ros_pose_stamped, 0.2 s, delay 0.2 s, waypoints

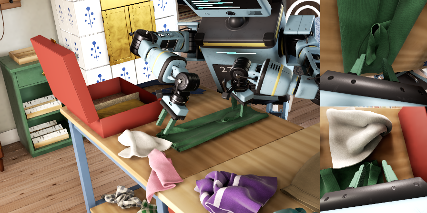R 593 -175 44, 17 -50 -85, -54 -77 34, 45. L 376 60 42, -31 -18 -93, -53 -78 33, 45. Base. Camera 2024 589 791, -82 -44 -38, -43 90 -11
right_pose: {position: {x: 0.5926, y: -0.1749, z: 0.0441}, orientation: {x: 0.928, y: -0.252, z: 0.155, w: 0.226}}
right_gripper: {position: 0.0451}
left_pose: {position: {x: 0.3760, y: 0.0596, z: 0.0416}, orientation: {x: 0.935, y: -0.304, z: -0.122, w: 0.137}}
left_gripper: {position: 0.0447}
base: {forward: 0.0000, left: 0.0000, turn_left: 0.000}

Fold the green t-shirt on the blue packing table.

right_pose: {position: {x: 0.5967, y: -0.1700, z: 0.0422}, orientation: {x: 0.934, y: -0.280, z: 0.197, w: 0.105}}
left_pose: {position: {x: 0.3758, y: 0.0602, z: 0.0392}, orientation: {x: 0.952, y: -0.297, z: -0.072, w: 0.018}}
base: {forward: 0.0003, left: 0.0001, turn_left: 0.000}
